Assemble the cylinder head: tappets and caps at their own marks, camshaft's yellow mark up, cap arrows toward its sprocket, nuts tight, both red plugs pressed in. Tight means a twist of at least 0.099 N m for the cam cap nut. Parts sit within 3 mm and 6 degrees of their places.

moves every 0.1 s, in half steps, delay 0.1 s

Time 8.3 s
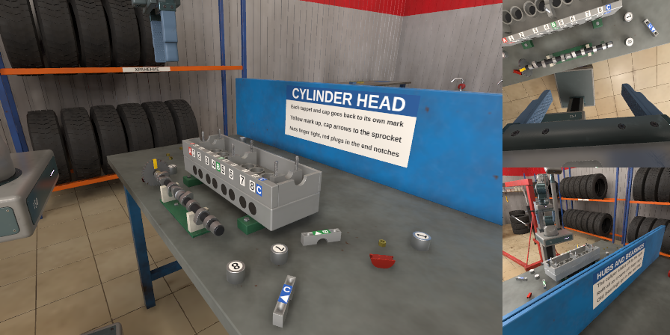C520 R458499391499600500542500409110e373421387

hold
B500500495
B500500483
B500500465
R501500498 B500500448
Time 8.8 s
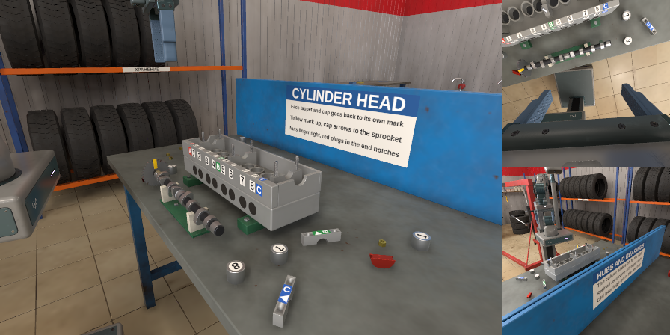C520 R459499383499600500537500407110e373421386

R500500496 B500500436
B500500429
B500500427
B500500430
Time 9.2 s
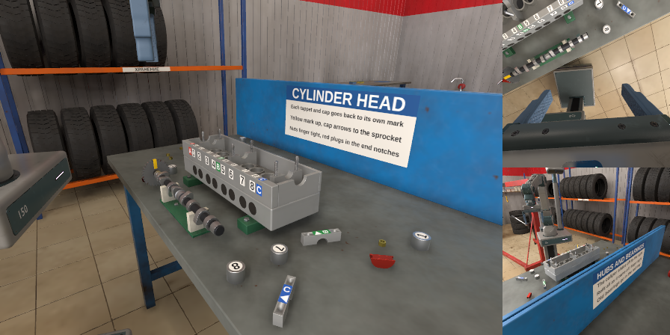C520 R457499362499600500520500402110e373421379

B500500438
B500500450
B500500465
R502500502 B500500483
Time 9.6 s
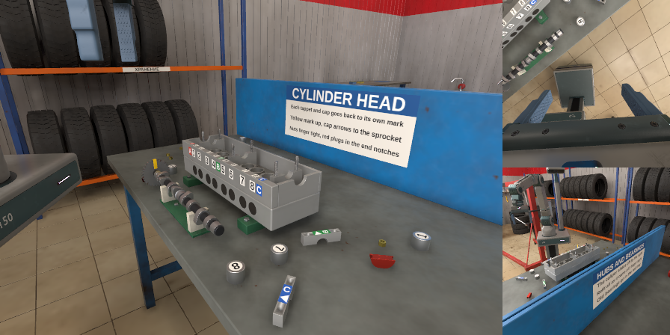C520 R453499343499600500504501400110e373421374

R502500504 B502500501
B507500517
B514500533
B521501547
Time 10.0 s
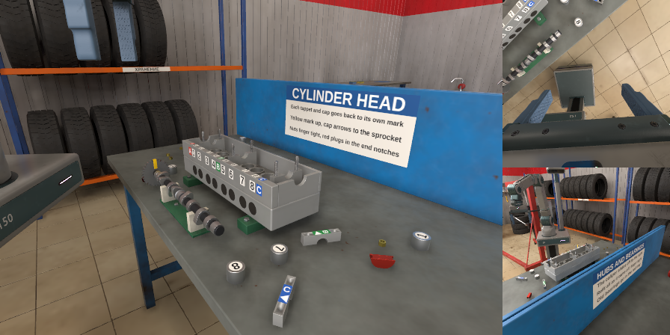C520 R457499348499600500508500400110e376421375

R502500502 B527501559
R502500502 B532502567
R501500502 B535502573
B536503578
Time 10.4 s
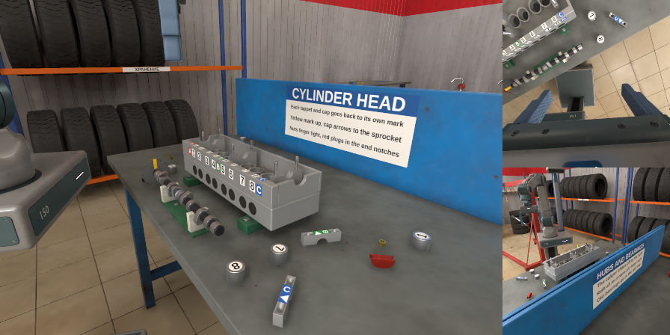C520 R474499373499600500526500403110e388421384

B536503578
B535503576
B532502568
B529502560
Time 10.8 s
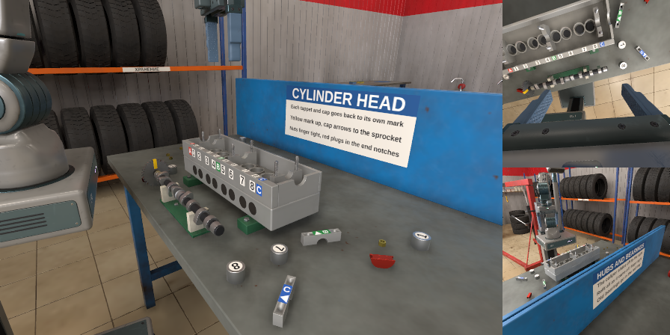C520 R487499407499600500548500412110e401421396

B524502550
B518501538
B511501522
R498498496 B504501508
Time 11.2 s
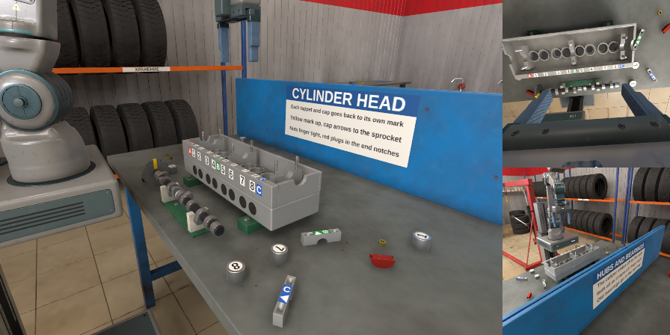C520 R490499422499600500556500417110e406421404

R499500494
hold
R500500500
hold
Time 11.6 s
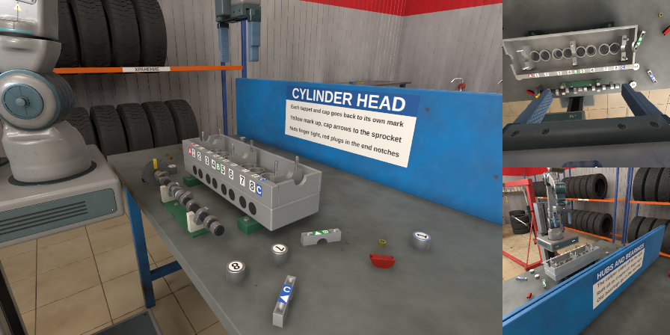C520 R490499422499600500556500417110e406421404

hold
hold
R500496490500500500460 B500500500
R499496476500502500460
R499516453500506500460
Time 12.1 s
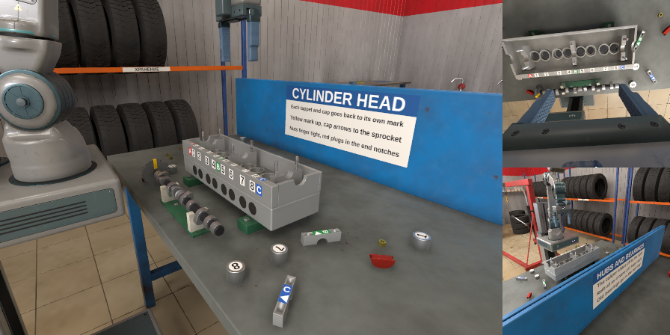C520 R490498420499600500556500417071e406421404

R500544436500516500481
R501566424500530500500
R498574422500544500500
R498578422500552500500
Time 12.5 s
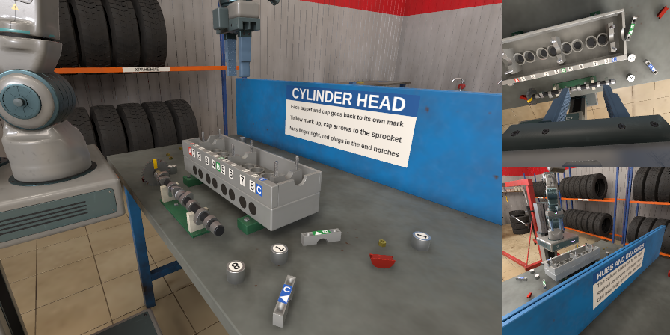C520 R490510405499600500539501408052e408421402

R499580425500554500500
R500580426500554500500
R500580426498554499500
R500580426498554499500
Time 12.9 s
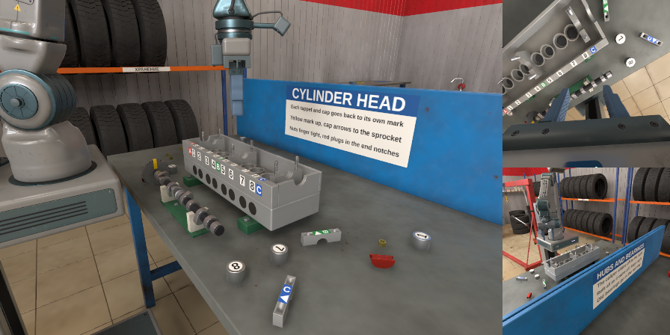C520 R490529388499600500495500400052e415423401

R499580428500554500500
R498582429500554500500
R498584429498554499500
R499584430498554499500
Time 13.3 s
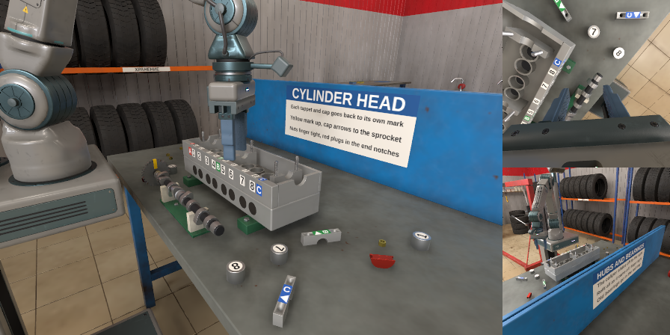C520 R489544375499600500462500408052e427428398

R501584432500552497500
R499584433501552498500
R498584435500552500500
R500584439500546500500
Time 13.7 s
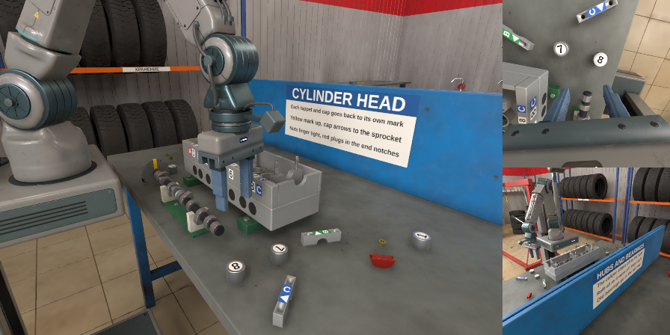C520 R489564359500600500427500432052e442436393

R500580446498536499500
R499562463498522499500
R499542482500510500500
R501520493
